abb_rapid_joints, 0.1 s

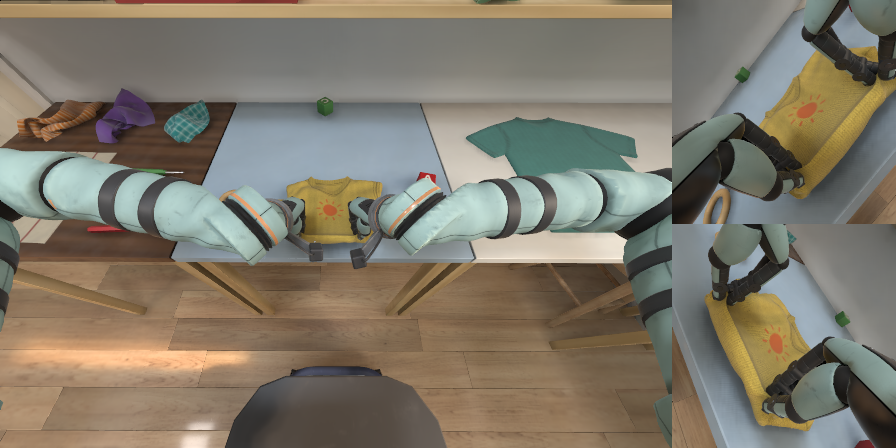R joints 88 54 -71 133 74 -95 106, 464 -46 54, 1 0 -100, 91 41 1, 0, tips 13 29 105, 18 42 105, 5 39 106. L joints 96 56 -80 135 78 -103 129, 464 76 54, 2 0 -100, -99 13 -2, 0, tips 13 -31 104, 18 -42 106, 4 -39 105. Torso joints 121. Base. Head 0 40. Camera 231 0 447, 54 0 -84, 0 -100 0
T_ROB_R: MoveAbsJ [88.3,53.9,-70.9,132.5,74.1,-94.8,105.6], vmax, fine, tool0;
T_ROB_R: g_MoveTo 0.0;
T_ROB_R: Set_thumb [13.4,29.3,105.4];
T_ROB_R: Set_index [18.4,41.8,105.4];
T_ROB_R: Set_middle [5.0,39.4,106.0];
T_ROB_L: MoveAbsJ [96.4,56.4,-80.1,135.3,77.8,-102.8,129.2], vmax, fine, tool0;
T_ROB_L: g_MoveTo 0.0;
T_ROB_L: Set_thumb [13.3,-31.0,104.4];
T_ROB_L: Set_index [18.1,-42.2,105.5];
T_ROB_L: Set_middle [3.8,-39.4,104.6];
Set_torso [120.9];
Set_base [0.0,0.0,0.0];
Set_head [0.0,40.1];

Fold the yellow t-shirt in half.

T_ROB_R: MoveAbsJ [87.6,53.7,-71.4,132.9,73.5,-95.0,106.2], vmax, fine, tool0;
T_ROB_R: Set_thumb [15.7,54.8,95.0];
T_ROB_R: Set_index [15.9,26.4,97.9];
T_ROB_R: Set_middle [4.6,31.3,100.8];
T_ROB_L: MoveAbsJ [95.8,56.1,-80.6,135.8,77.4,-103.1,130.0], vmax, fine, tool0;
T_ROB_L: Set_thumb [15.7,-53.5,94.3];
T_ROB_L: Set_index [16.5,-26.9,98.5];
T_ROB_L: Set_middle [4.1,-33.3,101.1];
Set_head [0.1,40.0];
